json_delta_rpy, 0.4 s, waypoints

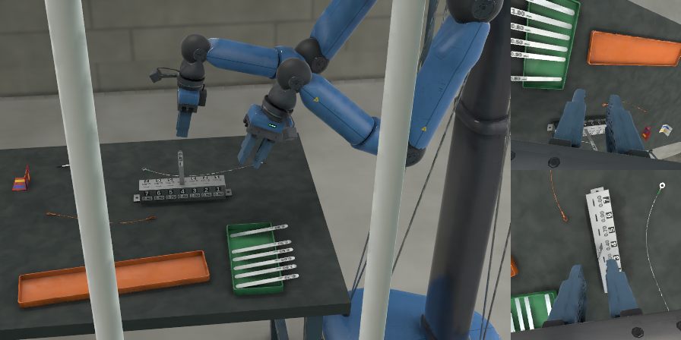R 651 -144 220, 20 2 -98, -12 -99 -5, 26. L 538 155 298, 42 -5 -91, 91 -3 42, 26. Base. Camera 861 1617 1242, -19 -82 -55, -97 22 0

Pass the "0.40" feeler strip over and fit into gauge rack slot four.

{"right": {"position": {"x": -6.4, "y": 0.5, "z": 14.7}, "rotation": {"roll": 0.7, "pitch": -7.5, "yaw": 0.0}}, "left": {"position": {"x": 0.1, "y": 0.0, "z": 0.1}}, "base": {"forward": 0.0, "left": -0.1, "turn_left": 0.0}}
